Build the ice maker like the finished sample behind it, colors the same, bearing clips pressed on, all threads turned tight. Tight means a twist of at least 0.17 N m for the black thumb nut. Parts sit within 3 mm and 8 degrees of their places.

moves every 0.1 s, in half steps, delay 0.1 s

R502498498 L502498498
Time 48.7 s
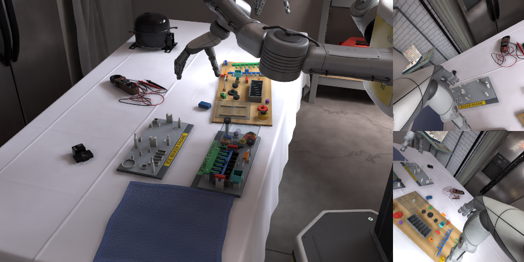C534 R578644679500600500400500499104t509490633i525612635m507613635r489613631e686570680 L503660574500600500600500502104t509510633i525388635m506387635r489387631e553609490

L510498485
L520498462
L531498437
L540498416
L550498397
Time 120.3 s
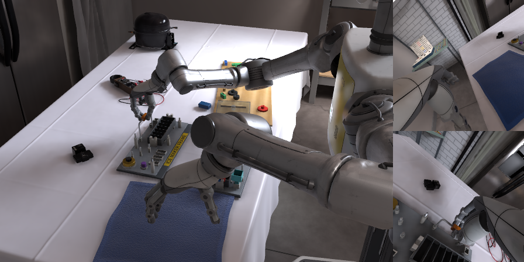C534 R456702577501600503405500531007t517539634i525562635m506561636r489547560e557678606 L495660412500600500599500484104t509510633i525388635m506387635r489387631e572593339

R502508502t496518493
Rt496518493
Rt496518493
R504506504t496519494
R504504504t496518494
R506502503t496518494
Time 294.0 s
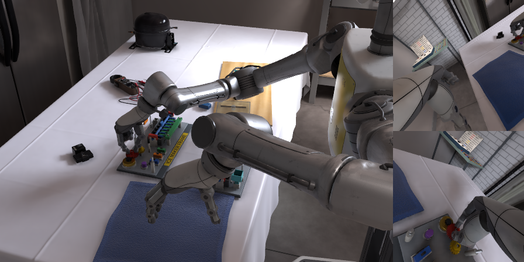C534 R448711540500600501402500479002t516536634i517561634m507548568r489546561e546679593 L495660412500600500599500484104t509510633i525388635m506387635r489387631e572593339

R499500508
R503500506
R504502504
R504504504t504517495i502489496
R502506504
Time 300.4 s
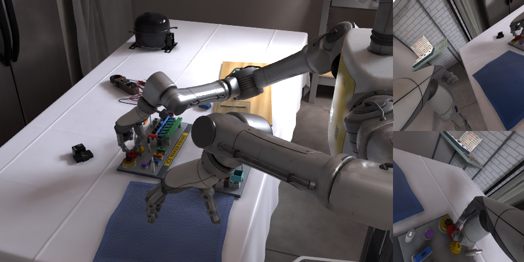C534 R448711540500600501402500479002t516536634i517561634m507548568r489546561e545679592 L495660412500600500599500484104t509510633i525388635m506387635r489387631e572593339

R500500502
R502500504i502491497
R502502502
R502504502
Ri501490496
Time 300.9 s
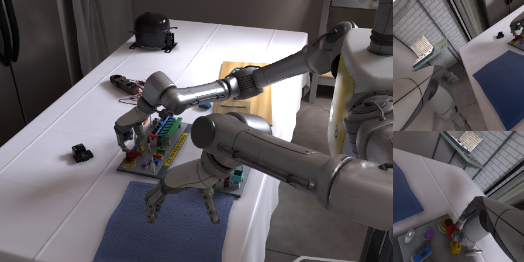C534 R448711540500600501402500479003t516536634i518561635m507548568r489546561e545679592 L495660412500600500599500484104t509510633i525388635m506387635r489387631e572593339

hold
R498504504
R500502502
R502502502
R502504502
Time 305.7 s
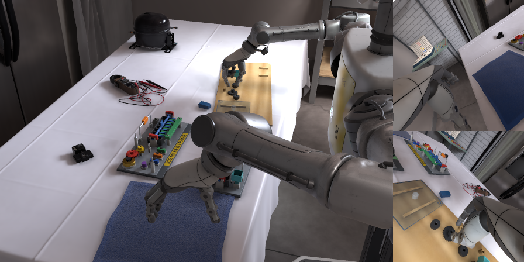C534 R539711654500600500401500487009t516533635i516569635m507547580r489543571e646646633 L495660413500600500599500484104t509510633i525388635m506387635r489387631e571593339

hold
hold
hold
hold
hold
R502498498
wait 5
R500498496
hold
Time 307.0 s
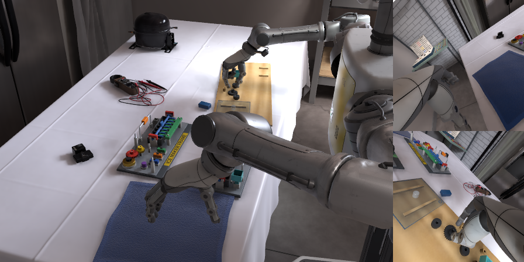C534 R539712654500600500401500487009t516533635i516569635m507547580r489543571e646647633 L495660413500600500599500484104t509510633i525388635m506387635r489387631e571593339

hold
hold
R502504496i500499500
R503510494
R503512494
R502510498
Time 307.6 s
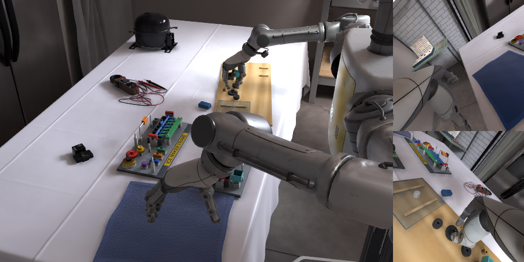C534 R539713654500600500401500487009t516533635i516568635m507547580r489543571e646648633 L495660413500600500599500484104t509510633i525388635m506387635r489387631e571593339

R502510500
R502510500
R502506498
R502504498
hold
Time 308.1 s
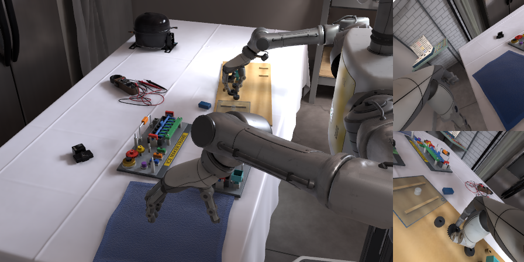C534 R539716654500600500401500487008t516533635i516568635m507547580r489543571e646649633 L495660413500600500599500484104t509510633i525388635m506387635r489387631e571593339

hold
hold
hold
hold
Rt501504500i501497500
Rt501506500i501495500
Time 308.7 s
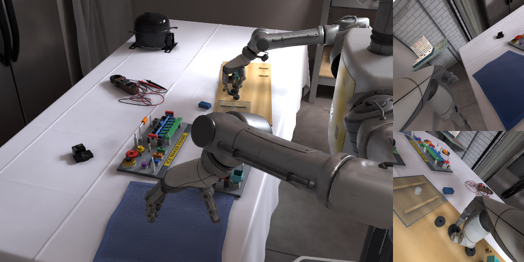C534 R539716653500600500401500487008t516533635i516568635m507547580r489543571e646649633 L495660413500600500599500484104t509510633i525388635m506387635r489387631e571593339

Rt500502500i500499500
Rt501508498i501493498m500500499r500500499
Rt501508497i501493497m500500497r500501497
Rt501509497i501493498r500500497
Rt501509497i501493498m500500496r500500497
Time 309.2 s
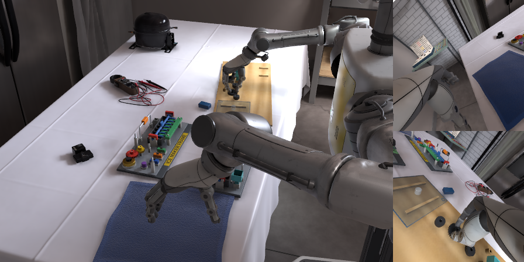C534 R539716653500600500401500487005t516535634i517565635m507547578r489544569e646649633 L495660412500600500599500484104t509510633i525388635m506387635r489387631e571593339

Rt501512497i501491498m500500497r500500497
Rt501510497i501490497m500500497r500500497
R502490498t500506499i500495499m500500497r500500497
R502476498t500506498i500495498m500500497r500501497
R500456498t500505499m500500497r500501497
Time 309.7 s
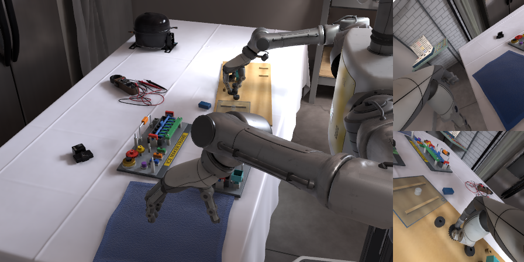C534 R539715653500600500401500487000t517539634i517563635m507547574r489544565e646649633 L495660413500600500599500484104t509510633i525388635m506387635r489387631e571593339

R497438494500502500500t500506498i501494498m500500497
R484424478t500506499m500500497r500501498
R469422454500504500500
R449430432502504500500t500508498i501493498m500501498r500501499
R436446410500504500500t500510497i501491497m500501498r500501499
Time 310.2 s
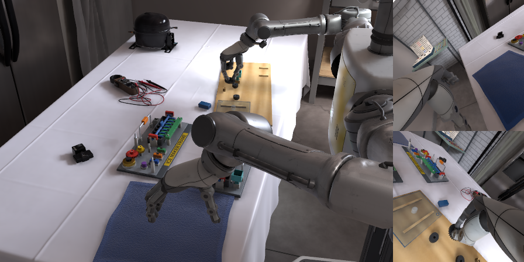C534 R535699647500600500401500490000t517538634i517562635m507548570r489545561e646642634 L495660413500600500599500484104t509510633i525388635m506387635r489387631e571593339

R427464399500504500500t501511496i502489496
R423476395500504500500t500513496i502488496
R422486393500504502500t500514495i502486495
R424494393498504502500t500515495
R422498393498504502500t501515495i503485495e398570499
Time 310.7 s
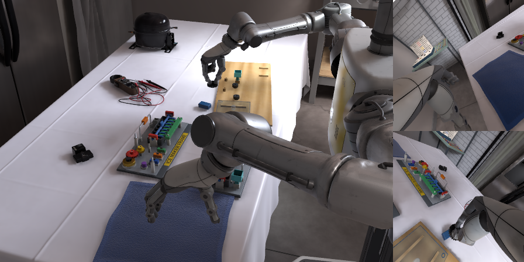C534 R515692621501600501400501493000t517539634i517562635m507549568r489546561e629639639 L495660412500600500599500484104t509510633i525388635m506387635r489387631e571593339

R422498391498504502500t501515495e390582490
R420498390500504502500t501515494i503485494e380584478
R422498391500504502500t501515495
R422498393500504502500t500515495
R424498393500504502500t500515495
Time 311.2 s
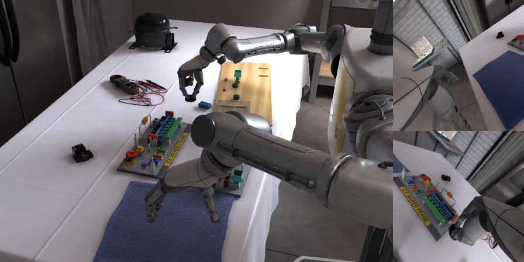C534 R494692594501600501400501498000t517540634i519561635m507549568r489546561e600657635 L495660412500600500599500484104t509510633i525388635m506387635r489387631e571593339

R424498393500504502500t500516495
R422498393500504502500t501516495
R423500395500504500500t501516495
R425500397500504500500t501516494
R432506406498504502500t501516494
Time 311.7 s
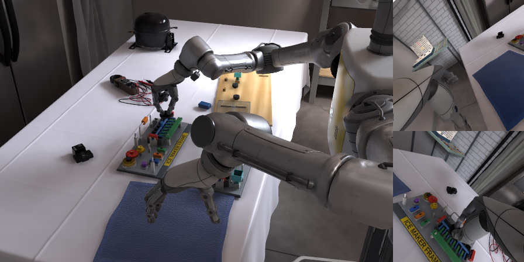C534 R474692566501600501400501502000t517540634i519561635m507549568r489546561e568669620 L495660412500600500599500484104t509510633i525388635m506387635r489387631e571593339

R443516419500504502500t501516494
R458532443500504502500t501515495
R477546469t501515495
R493550491t501515495
R502542500t501515494
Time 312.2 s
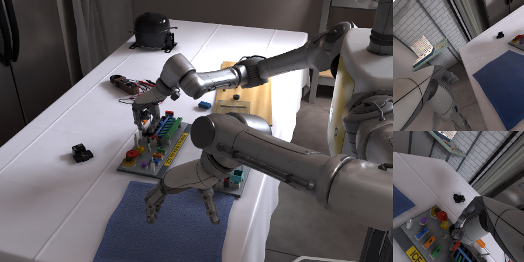C534 R462700550501600501400501504000t517540634i519561635m507549568r489546561e552674604 L495660412500600500599500484104t509510633i525388635m506387635r489387631e572593339

R504526502t500510497i500491497
Rt500506498i500495498
Rt500506498
Rt500506498
Rt500506498
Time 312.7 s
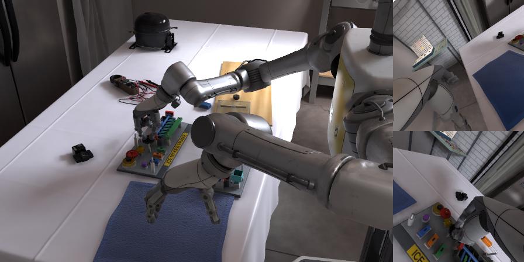C534 R462704550500600501400500504000t517539634i518562635m507549568r489546561e554678603 L495660412500600500599500484104t509510633i525388635m506387635r489387631e572593339

hold
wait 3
R502500502
R504500504
hold
hold
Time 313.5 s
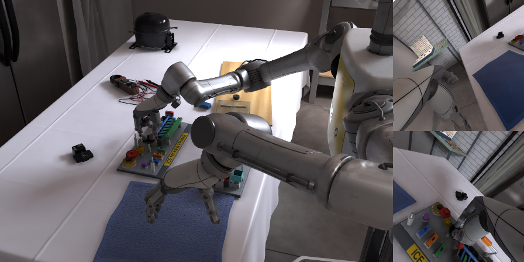C534 R462705551500600500400500504000t517539634i518562635m507549568r489546561e554678603 L495660412500600500599500484104t509510633i525388635m506387635r489387631e572593339

hold
R502498500
R502498496504500502500
R502500496
R502506496
R502510500
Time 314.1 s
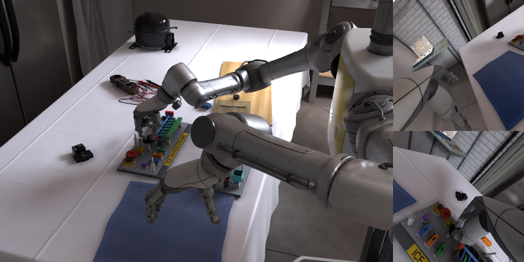C534 R462705550499600502400499504000t517539634i518562635m507549568r489546561e554678603 L495660412500600500599500484104t509510633i525388635m506387635r489387631e572593339

R502510502
R502510502
R502510500
R504512500t500507498m500500501
R504516502t500509498i500492498
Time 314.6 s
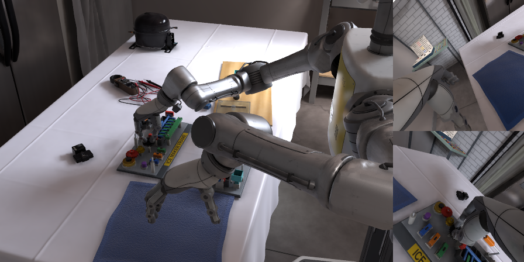C534 R462707550499600502400499504000t517539634i518562634m507549568r489546561e554679602 L495660412500600500599500484104t509510633i525388635m506387635r489387631e572593339

R502498502t500511497i501490497m500499500
Rt500511497m500500499
R500500504t500510497i502489496
Rt500510497
Rt500511497
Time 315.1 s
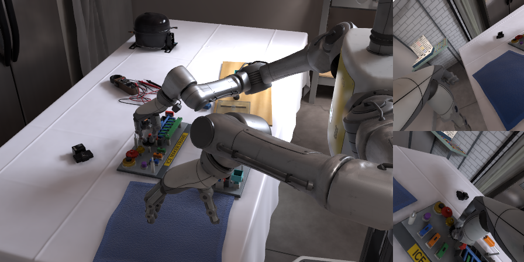C534 R462707550499600502400499504000t517540634i517561635m507549568r489546561e554679602 L495660412500600500599500484104t509510633i525388635m506387635r489387631e571593339

Rt500511497
R504498502t501514495i502487495
R504492502t501515495i502486495
R502488502t501513495i502487495
R502484502t500508498i501492498
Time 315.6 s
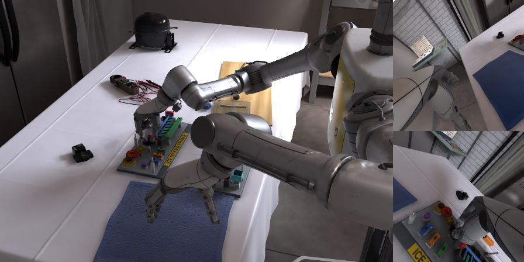C534 R462706550499600502400499504000t517540634i517561635m507549568r489546561e554679603 L495660412500600500599500484104t509510633i525388635m506387635r489387631e572593339

R502488500t499506498i501494498
Rt499506498
Rt499506498m500500501
Rt500507498
Rt500507498
Rt500507498
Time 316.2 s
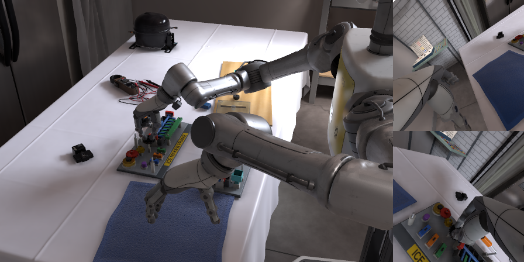C534 R462705550499600502400499504000t517539634i517562635m507548568r489546561e554678603 L495660412500600500599500484104t509510633i525388635m506387635r489387631e572593339

Rt499507498
Rt499507498
Rt499507498
Rt499507498
Rt499507498
R502498502496500500500t499507498
R500498502490500497500t499507498
R500500502486500496500t499507498
R502504502t499507498
R502510500t499507498
R502510500t499507498
